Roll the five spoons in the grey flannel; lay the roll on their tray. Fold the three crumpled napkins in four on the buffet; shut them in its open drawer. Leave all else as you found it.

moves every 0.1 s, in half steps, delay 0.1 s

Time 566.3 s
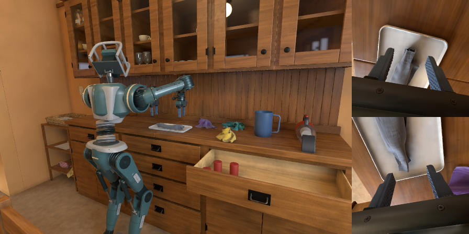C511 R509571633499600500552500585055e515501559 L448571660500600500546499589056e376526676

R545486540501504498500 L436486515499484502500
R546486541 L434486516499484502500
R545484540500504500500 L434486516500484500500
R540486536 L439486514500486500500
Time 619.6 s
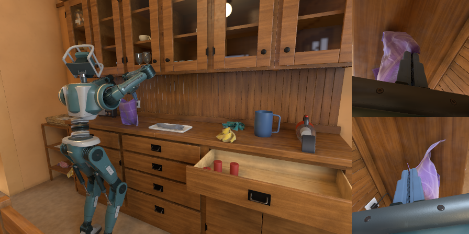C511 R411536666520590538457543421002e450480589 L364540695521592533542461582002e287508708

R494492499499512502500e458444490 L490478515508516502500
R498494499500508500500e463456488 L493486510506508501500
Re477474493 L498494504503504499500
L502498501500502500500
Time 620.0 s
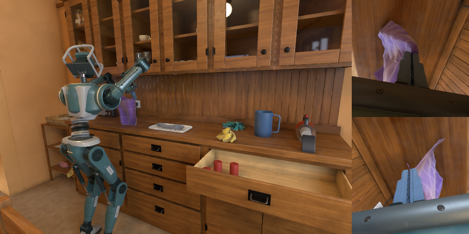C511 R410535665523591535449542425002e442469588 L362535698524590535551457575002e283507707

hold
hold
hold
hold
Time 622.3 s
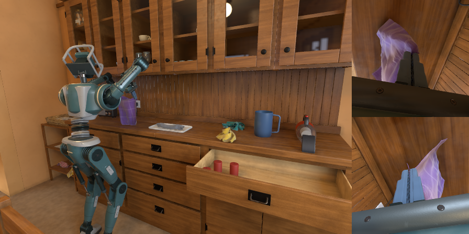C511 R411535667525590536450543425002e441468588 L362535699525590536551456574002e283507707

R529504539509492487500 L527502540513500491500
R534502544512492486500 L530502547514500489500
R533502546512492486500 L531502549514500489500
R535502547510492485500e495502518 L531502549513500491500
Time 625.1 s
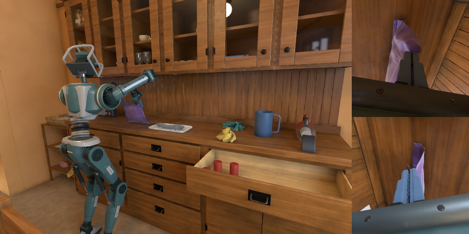C511 R420555678529586542474550417002e451488600 L370555712529586543548448571002e282518709

R477526466487500509500 L477526466488500510500
R478526464487500509500 L477526466487500509500
R477528466487500509500 L477528466487500509500
R477528466487500509500 L477528466487500509500
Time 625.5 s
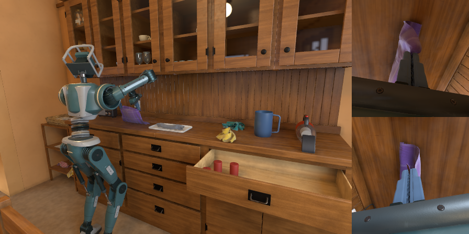C511 R414560671523591534471540413002e452489600 L365560705523591534551458575002e281520708

R479528467487500509500 L479530467487500509500
R479530467487500509500 L479530467487500509500
R477530466487500509500e499506506 L476530468487500509500
R477528466487500509500 L476528468487500509500
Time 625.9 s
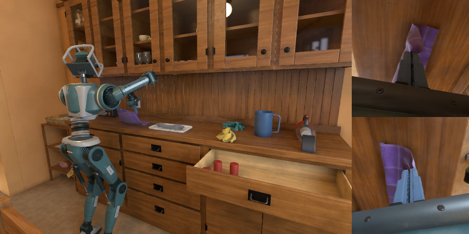C511 R409567663517595525469529410002e453492601 L360567697517595525554469579002e280523708

R478528469487500509500 L477528466486500511500
R479528467487500509500 L479528467486500511500
R480528470487498509500 L480528470487500509500
R480528472487500509500 L480528472487500507500
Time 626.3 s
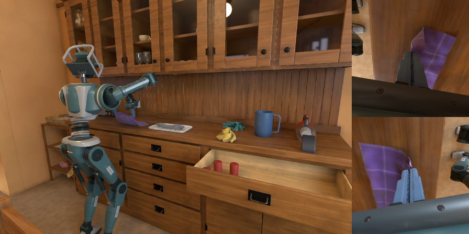C511 R404573656510598516467518407002e453494602 L355573690510598515555482581002e279526708

R480528472487500509500 L480528472487500507500
R480528472487500507500 L482528473488500510500
R482528473489500508500 L482528473488500510500e500506500
R483526476489500508500 L483526476489500508500
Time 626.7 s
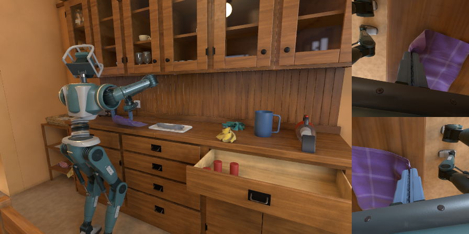C511 R400579650504600506467507406002e454497604 L351579684504600506556492582002e278529708

R488518480493500505500 L488518483493500505500
R493512487494500504500 L493512487495500502500
L496506494497500501500
hold
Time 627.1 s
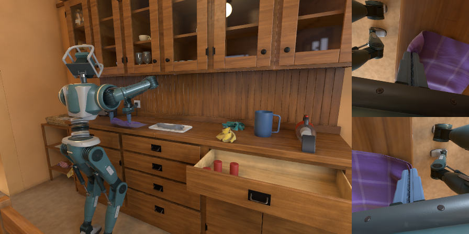C511 R397583646500600500467500406002e454500605 L348583680500600500556500583002e278531708

hold
hold
hold
R503496504503500499500e498492499 L503496504501500498500
R506490510504500497500e496486500 L506490510504500497500
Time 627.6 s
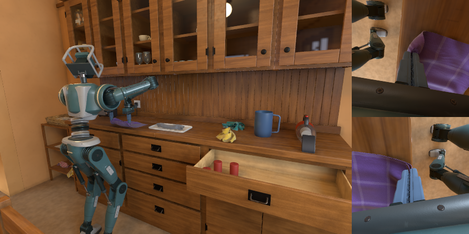C511 R397583646499600500467500406002e454500605 L348583680500600500556500583002e278531708

R512482517507500495500 L512482517506500496500
R517476524511500492500 L517476524510500494500
R522468531513500491500 L521468533513500491500
R527460540514500489500 L526460542516500490500
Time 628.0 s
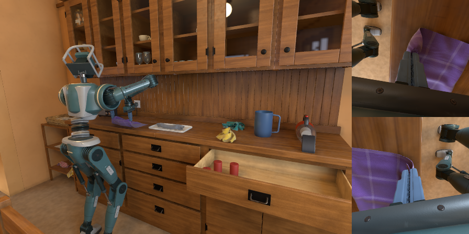C511 R400579650504600506467507406002e454497604 L351579684504600506556493582002e278529708

R530454547518500487500 L530454547519500489500
R533452550521500486500 L531450549520502488500
R534450548521500486500 L533450550521500486500
R532450547521500486500e492474489 L533450550521500486500
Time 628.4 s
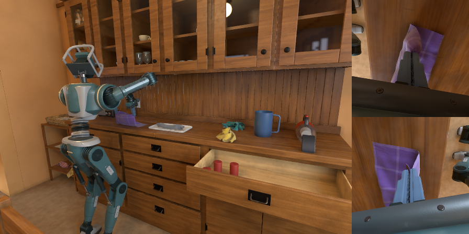C511 R407569660513597520468523408002e453493602 L357569694513597519555477580002e280524708

R532448547521500486500e491474491 L532448547521500486500
R532446547521500486500e494478490 L530446547521500486500
R532446547522500484500e496482491 L530446547523500485500
R531446545522500484500e493482492 L533446546523500485500
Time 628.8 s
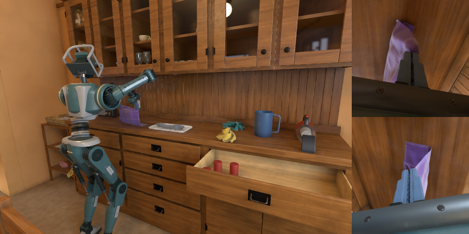C511 R414558671523591534472540413002e452488600 L364558705523591534552459575002e281519708

R530444547523500485500e493482492 L533444546523500485500
R530444547523500485500 L531444545522500484500
R529444544521500486500 L529444544521500486500
R530446542521500486500 L529448544521500486500
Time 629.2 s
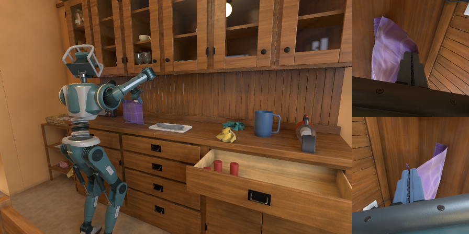C511 R421546681533581549477557421002e450484598 L371546715533581548546442567002e282515708

R528456539520500488500 L527456540520500488500
R524468537516500490500 L524468537517500488500
R525480539514500489500e496498509 L527480540514500489500
R529492544513500491500e495502513 L529492544513500491500
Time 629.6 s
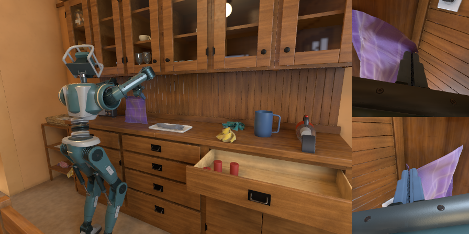C511 R427537689540571558483568429002e450483598 L377537723540571558540429558002e284513708

R530496547513500491500e499508515 L530498547513500491500
R530496547513500491500 L530498547513500491500
R529496544513500491500e505522516 L529496544513500491500
R527496540513500493500e510532516 L528496539513500493500
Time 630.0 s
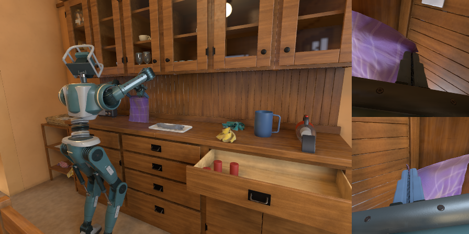C511 R433536699545562565488576436002e449485602 L384536733544562565535422551002e286515708

R521498529510500494500e512530513 L520498528510500494500
R512502515e510524507 L512502517
R500510500500500500500e510522503 L500510500498500499500
R489518486494500504500e507516499 L491518487494500504500
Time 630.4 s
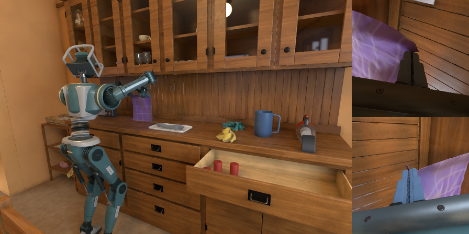C511 R437536704547557568491580440002e451491604 L388536739546557568533418547002e288516709

R487524478491500504500 L484522478493500505500
R483526476490500506500 L483526476490500506500
R482524473489500508500 L482524473489500508500
R480522472489500508500 L480520472489500508500e494494499
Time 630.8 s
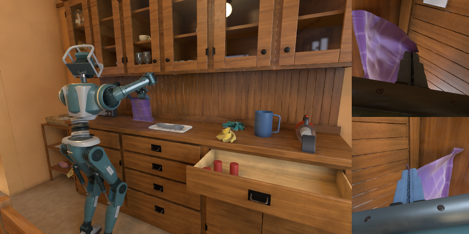C511 R434541700544562564488575435002e452493604 L385541734544563564536422552002e287518709

R480520470488500510500 L478518469489500508500
R479516467487500509500 L477516466487500509500
R478514464487500509500e501492494 L477516466487500509500
R475516465487500509500e501490494 L477516466487500509500
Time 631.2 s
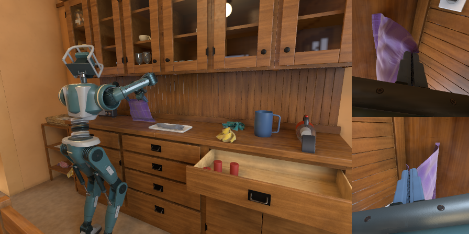C511 R429545693540571558483568429002e453494602 L380545727540571558541430559002e285517709

R477516466487500509500 L477516466487500509500
R477516466487500507500 L477516466487500509500
R477518466487500507500 L477518466487500509500
R478522464487500509500 L475522465488500510500
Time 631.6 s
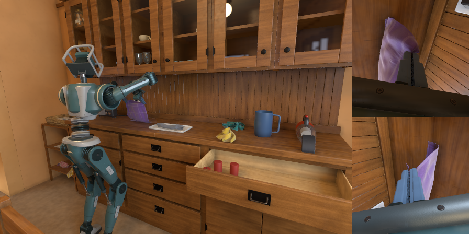C511 R424548685535578551479560423002e453493601 L375549720535579551545439565002e283517709

R478524464487500509500 L475524465488500510500
R476524463487500509500 L475524465487500509500
R476524463487500509500 L475522465487500509500
R476524463487500509500e499498497 L476522463487500509500
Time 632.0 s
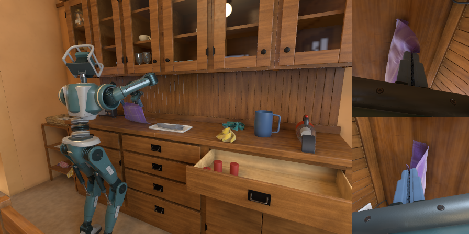C511 R419553677529585544475551417002e454494600 L369554712529585543549448570002e282518709

R475522465487500509500 L476522463487500509500
R475522465487500509500 L475524465487500509500
R477526466487500509500 L477526466487500509500
R479528467487500509500 L477528466488500510500
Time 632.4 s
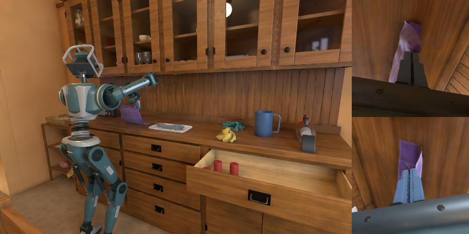C511 R413558670524591535472541413002e454494600 L364559704524591534552458575002e280520708

R480530468487500509500 L478528469488500510500
R479530467487500509500 L478530469487500509500
R478530469487500509500 L478530469487498509500e498506499
R478530469487500509500 L478530469487500509500
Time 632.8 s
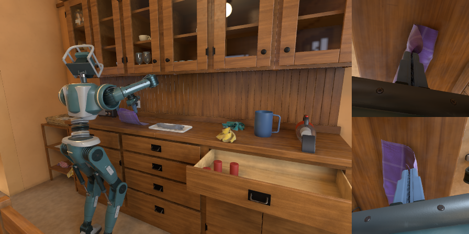C511 R409565663517595526470530410002e455497601 L359565697517595526554469578002e280522708

R480530468487500507500 L480528470487500509500
R480530468487500509500 L478530469487500509500
R481530470487500509500 L480530470487500509500
R480532472487500509500e501510507 L481532470487500509500
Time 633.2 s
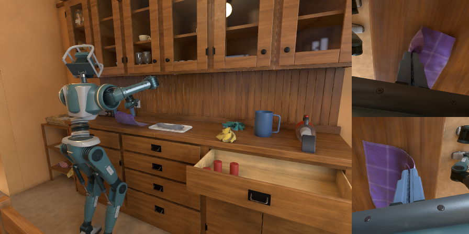C511 R404571656511598517468519407002e456500602 L354571690511598516556480581002e279524708

R481532475487500509500 L483532476487500509500
R483532476487500509500 L483532476486500511500
R487532478487500509500 L484532478487500509500
R488528480487500509500 L486530479489500508500
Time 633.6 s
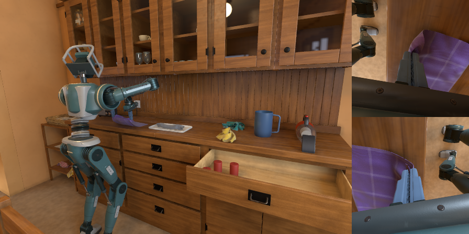C511 R400578650505600507467508406002e456503603 L350578684504600506556493582002e278528708

R490520484490500506500 L489520486492500507500
R492514489494500504500 L494512490493500505500
L496506494
hold
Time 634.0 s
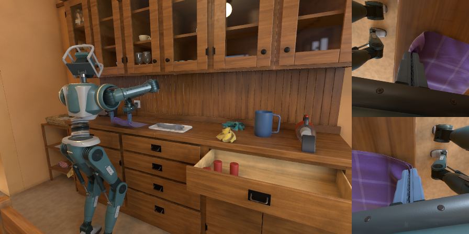C511 R398583647500600500467500406002e456506604 L348582682500600500557500583002e278531708

hold
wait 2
R504500504 L504500506
R509500509500502500500 L508500511
R514500516500504500500 L515500519500502500500
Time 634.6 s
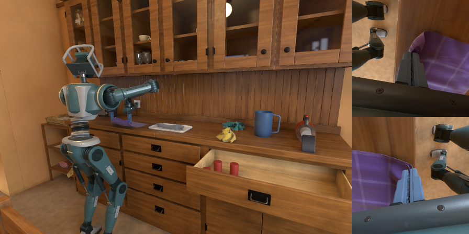C511 R399582648500600500467501406002e456506605 L349582682500600500557500582002e278531708

R519500525500506500500 L521500529
R522500531500506500500 L525500535500502500500
R526500533500506500500 L528500539501502498500
R526502533500506500500 L529502537501502498500
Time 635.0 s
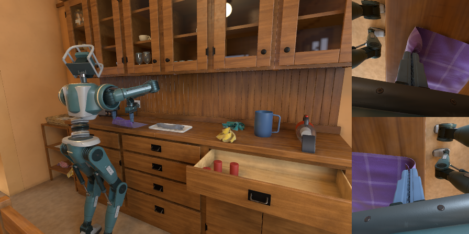C511 R402582653500600500463500407002e456507605 L353582687500600500558501582002e281531708

R525504530500506500500 L528502534
R522506527500506500500 L524506532500502500500
R519508525500508500500e496500507 L521510529
R518512522500508500500e496500509 L521512526502502501500e517496502
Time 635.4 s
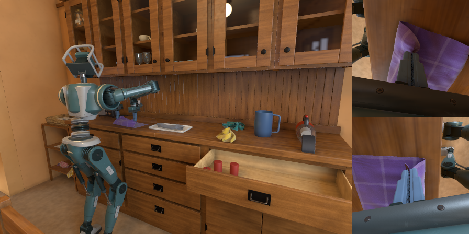C511 R408583659500600500459500409002e456508605 L359583695500600500559500581002e285531708

R518512522500506500500 L521512526502504501500
R520512523500506500500 L521512526
R520512523500506500500 L521512526
R518512522500506500500 L519512525500502500500
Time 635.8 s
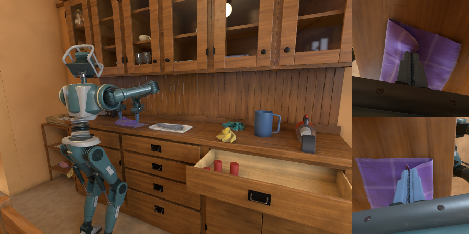C511 R412586664500600500454500411002e455509607 L363586701500600500560500580002e289531708

R517512520500506500500 L518512522
R515512519500506500500 L516512522
R512514515 L515514519501502498500
R511516514500504500500 L513516518
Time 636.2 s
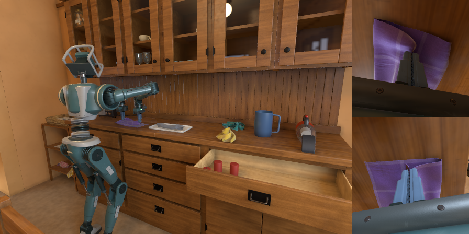C511 R416588669500600500450500413002e455511609 L367588706500600500561500579002e292532708

R512516515 L513516518500502500500
R511514514501504498500 L512514515
R510514512 L509514513
R508514511500502500500 L508514511
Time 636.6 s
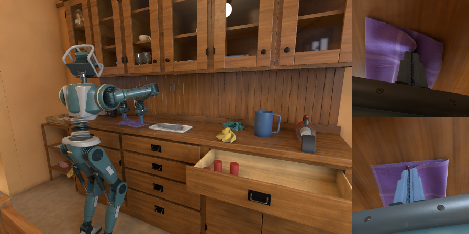C511 R418592672500600500448500414002e454513611 L370592710500600500562500578002e295534707

R506514510 L506514510
R505510507 L505512507
R504508506 L504508506
L503504504
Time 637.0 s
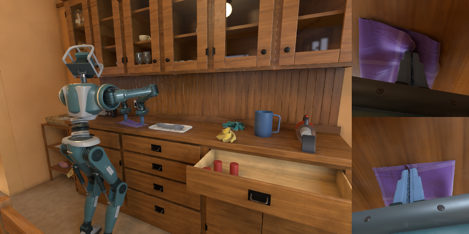C511 R420595674500600500448500415002e454515612 L372595712500600500562500578002e297535707

L501502503
R500502500
hold
hold
hold
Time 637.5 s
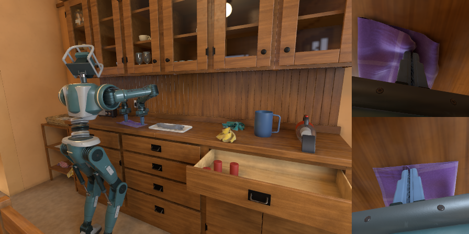C511 R420595675500600500448500415002e454515612 L372595712500600500562500578002e297535707

R500502500 L500504500
R500504500 L500506500
R500504500
hold
hold
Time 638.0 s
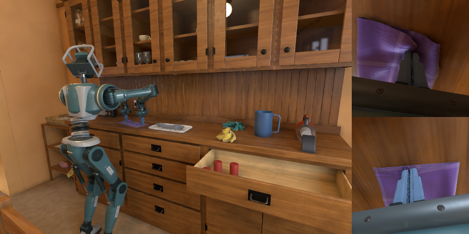C511 R420596675500600500448500415002e454515612 L372596712500600500562500578002e297536707

hold
hold
R501502498
L500502500
R500504500
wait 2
R500502500500500500510 L500502500500500500510
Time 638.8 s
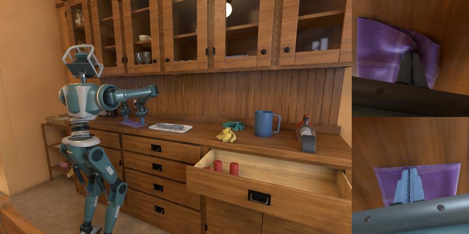C511 R420596675500600500448500415002e454516612 L372596712500600500562500578002e297536707

R502502501
R504502502500500500517 L501500503500500500514
R504500504 L504500506
R505500507500500500507 L505500507500500500507
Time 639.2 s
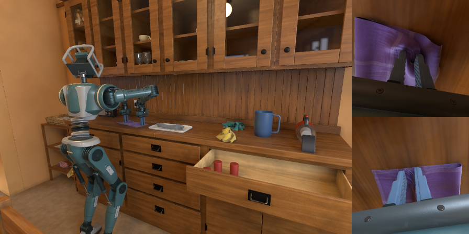C511 R420597675500600500448500415019e454516613 L372596712500600500562500578019e297536707

R504500509 L506500505
R505502507500500500507 L506500505500500500507
R504502506 L505500507
R504502506500500500507 L505502507500500500507
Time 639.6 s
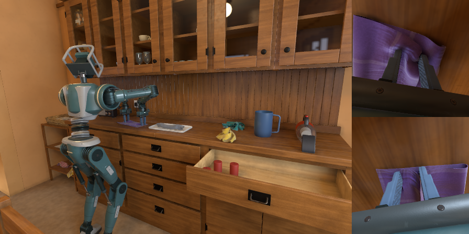C511 R421597676500600500448500415033e453516613 L373597714500600500562500578033e299536707

R504502506 L505502507
R506504505500500500507 L504502504500500500507
R506504505 L504502504
R504504504500500500507 L505502507500500500507
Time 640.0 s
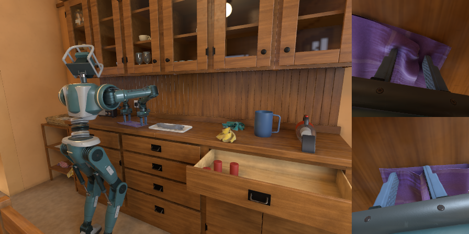C511 R422597678500600500448500415047e453517614 L374597715500600500562500578047e300536706

R504504506 L505502507
R504504506 L506502505
R506504505 L505502507
R506504505 L504502506
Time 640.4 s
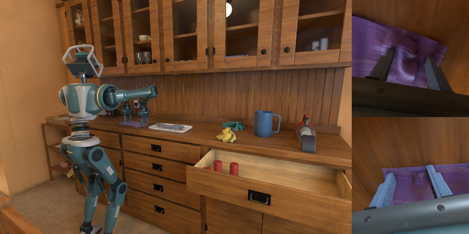C511 R423597679500600500448500415054e453517614 L375597716500600500562500578054e301536706

R504504504 L503502504
R503502504500500500503 L503502504
R504504502
R502504501500500500497
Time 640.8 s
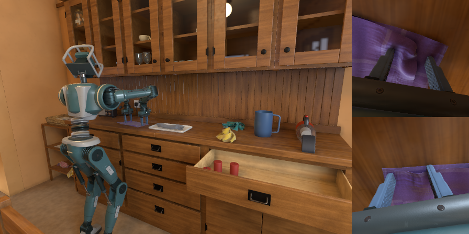C511 R424597680500600500448500415057e452517615 L376597717500600500562500578054e302536706

hold
hold
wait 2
R503498499 L500498500
R503494499501500498503 L500492500
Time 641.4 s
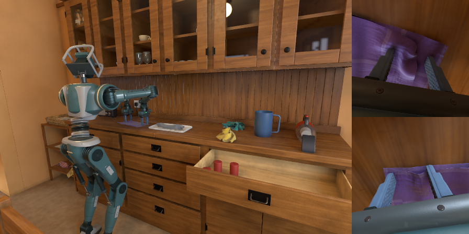C511 R424597680499600500448500415054e452517615 L376597717500600500562500578054e302536706

R500488500 L500486500
R498482499 L500482500
R497478501 L500478500
R495474502 L501476498
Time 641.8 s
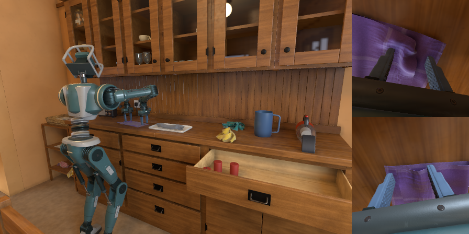C511 R424594680500600500448500415057e453516614 L376594717500600500562500578054e302535706

R489470504 L500470496
R485466504 L498466495
R485468504 L498466495
R489472504 L500472496
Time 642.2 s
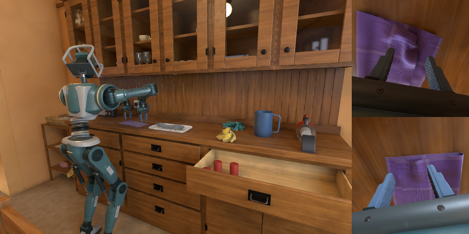C511 R421588680500600500448501415057e452513614 L376587716500600500562500578054e302532707

R492480503 L499482497
R495486502 L501488498
L500494500
hold
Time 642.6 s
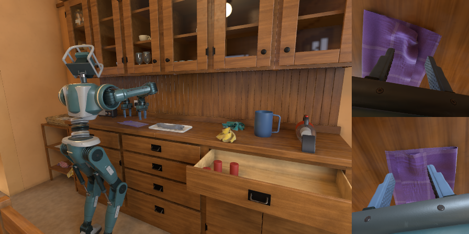C511 R420584681500600500448500415057e451511615 L376584716500600500562500578054e301531707

hold
hold
R496504500
R488508501
R479514501
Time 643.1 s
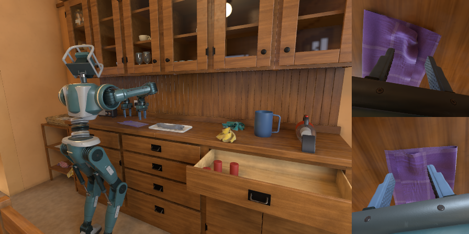C511 R419584681500600500448500415057e451511615 L376584716500600500562500578054e301530707

R472520502
R463526502
R461528503
R467524503
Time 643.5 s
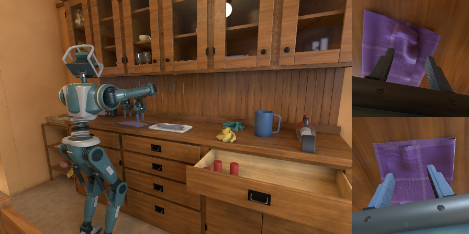C511 R413589681500600500448500415057e449513618 L376584716500600500562500578054e301530707

R477522502
R488522501
R496522500
R500518500
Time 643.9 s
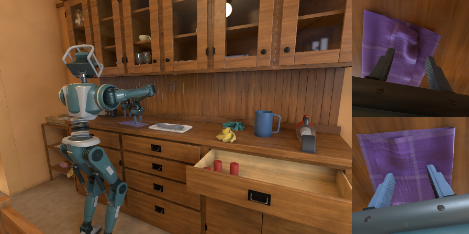C511 R408594682500600500448500415057e447515622 L376584716500600500562500578054e301530707

R500514500
hold
R500502500
hold
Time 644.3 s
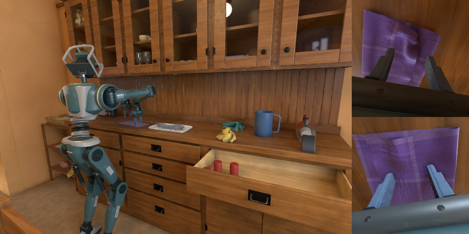C511 R408596682500600500448500415057e447517622 L376584716500600500562500578054e301530707

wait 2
R500502500
hold
R500504500
hold
R500502500
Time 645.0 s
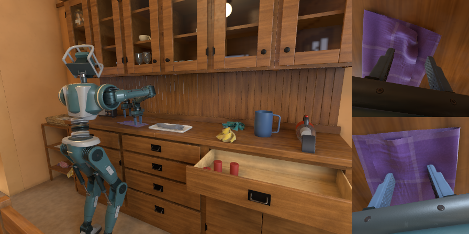C511 R408597682500600500448500415057e447517622 L376584716500600500562500578054e301530707

R502502501
R502504501
R503504504
R504502506500500500497
